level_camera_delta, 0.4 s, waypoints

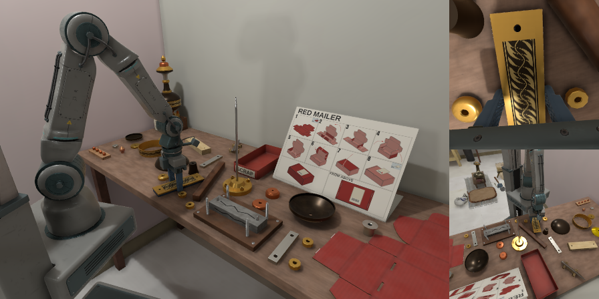R -192 515 877, 0 100 -1, 56 0 -83, 55. Base. Camera 528, -1 40 92, 100 3 0

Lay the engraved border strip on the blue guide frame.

R500497500500500500513 B500500500
